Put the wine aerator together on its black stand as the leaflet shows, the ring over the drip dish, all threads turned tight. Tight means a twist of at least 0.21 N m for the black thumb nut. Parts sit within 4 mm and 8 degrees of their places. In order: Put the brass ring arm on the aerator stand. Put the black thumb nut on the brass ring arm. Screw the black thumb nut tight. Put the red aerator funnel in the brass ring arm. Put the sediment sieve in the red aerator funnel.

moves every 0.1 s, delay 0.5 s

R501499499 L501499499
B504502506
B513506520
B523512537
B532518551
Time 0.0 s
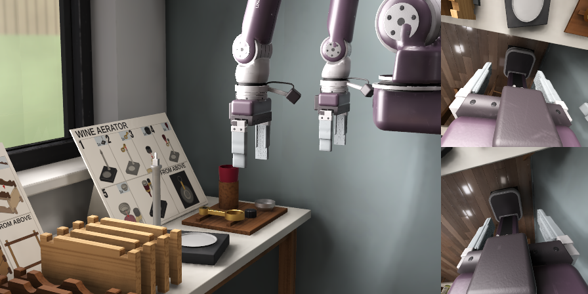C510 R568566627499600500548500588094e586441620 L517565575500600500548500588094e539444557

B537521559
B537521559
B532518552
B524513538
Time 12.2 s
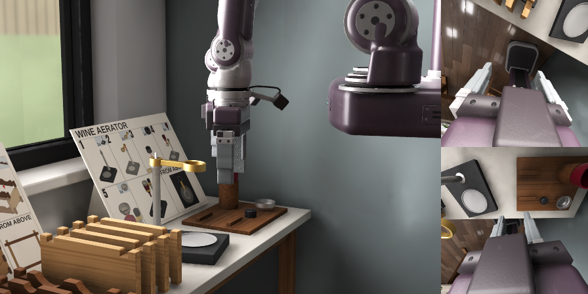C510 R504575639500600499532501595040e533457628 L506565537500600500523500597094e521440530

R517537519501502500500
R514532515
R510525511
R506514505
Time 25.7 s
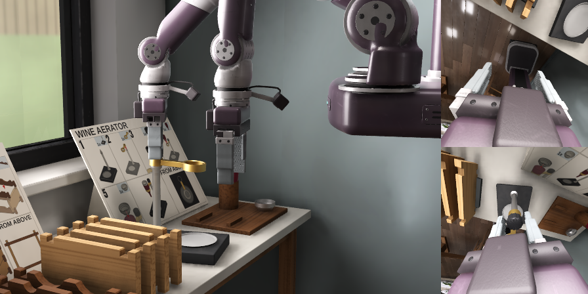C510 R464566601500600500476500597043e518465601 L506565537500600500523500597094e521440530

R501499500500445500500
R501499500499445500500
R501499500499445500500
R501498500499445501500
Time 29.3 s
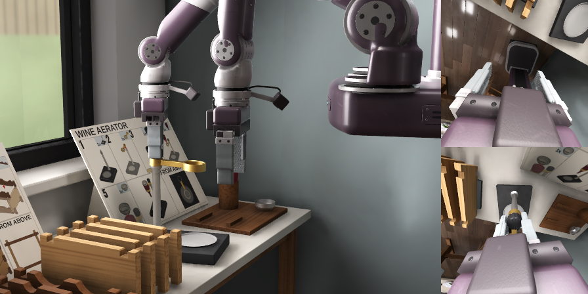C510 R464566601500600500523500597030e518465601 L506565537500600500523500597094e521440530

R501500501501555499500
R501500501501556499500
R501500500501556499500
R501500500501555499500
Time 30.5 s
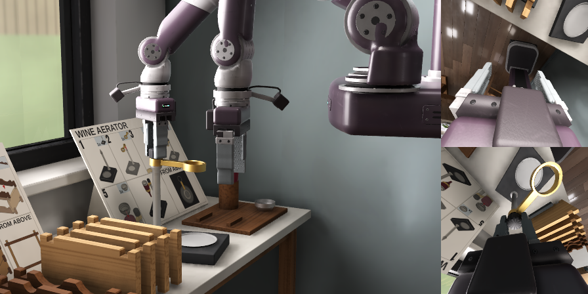C510 R464566601499600500540500408030e518465601 L506565537500600500523500597094e521440530

hold
hold
R502498500500500500500
R502498500500496500500
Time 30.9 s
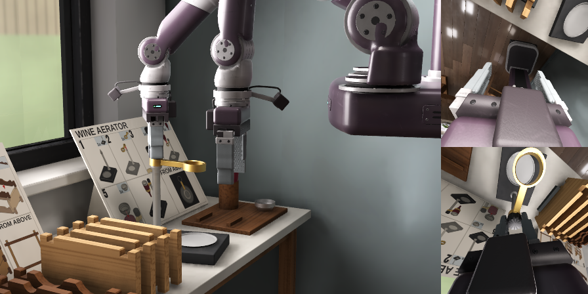C510 R464566601500600500521500402030e518465601 L506565537500600500523500597094e521440530

R502498500500477500500
R501499500499456500500
R501499500499446500500
R501500500500445500500
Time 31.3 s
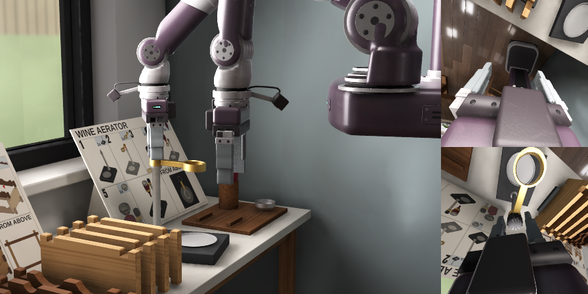C510 R464567601500600500522500402043e518466601 L506565537500600500523500597094e521440530

R501499500500445500500
R501499500499445500500
R501499500499444500500
R501499500499444500500
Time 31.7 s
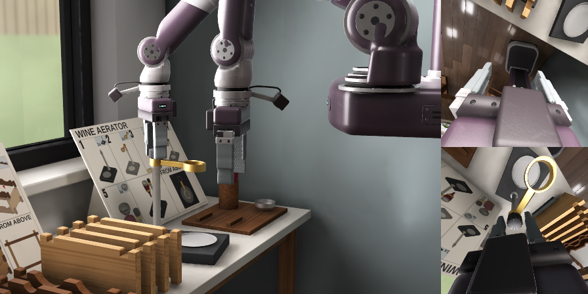C510 R464566601500600500562500421043e518466601 L506565537500600500523500597094e521440530

R501499500499445500500
R501499500500445500500
R502499500500445500500
R501499500500445500500
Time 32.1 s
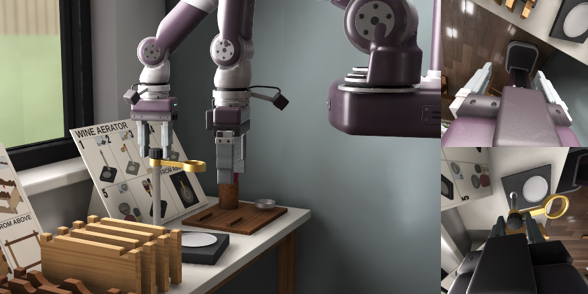C510 R464566601500600500600500493043e518466601 L506565537500600500523500597094e521440530

R501499500499444500500
R501499500499444500500
R501499500500445500500
R501500500500445500500
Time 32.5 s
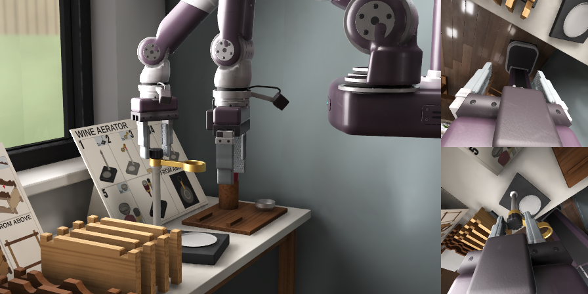C510 R464566601500600500572500569043e518465601 L506565537500600500523500597094e521440530

R501500500500445500500
R501499500500444500500
R502498500500444500500
R502499500499445500500
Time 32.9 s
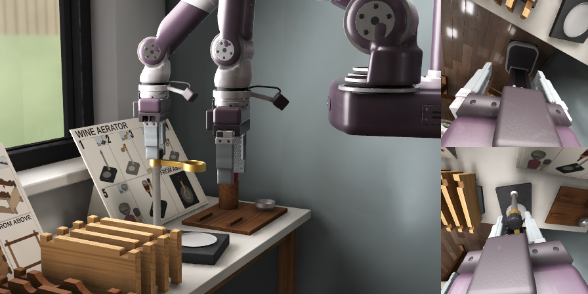C510 R464566601500600500497500600043e518465601 L506565537500600500523500597094e521440530

R501499500499445500500
R501499500500445500500
R501499500500445500500
R501499500499444500500
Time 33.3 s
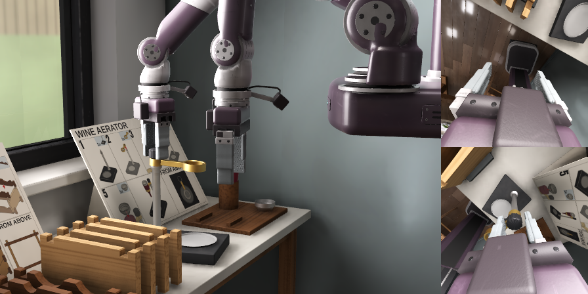C510 R464566601500600500423500564043e518465601 L506565537500600500523500597094e521440530

R501499500499444501500
R501499500500445501500
R501499500500445500500
R501499500500448500500
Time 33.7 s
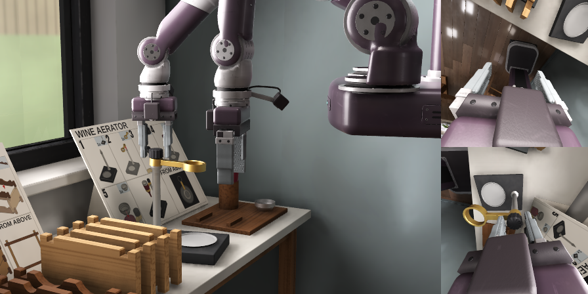C510 R464566601500600500401500487043e518466601 L506565537500600500523500597094e521440530

R501499500499468500500
R501499500500489500500
hold
R501499500500500500460
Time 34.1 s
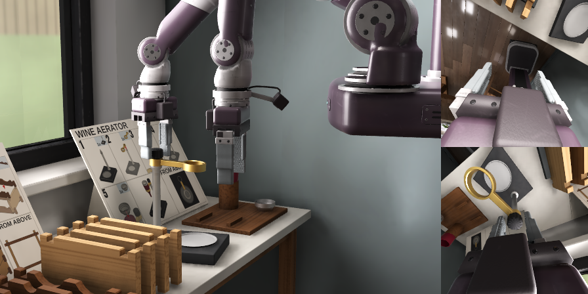C510 R464566601500600500444500417043e518466601 L506565537500600500523500597094e521440530

R501499500500500500460
R501499500500501500466
hold
R501499500500504501500
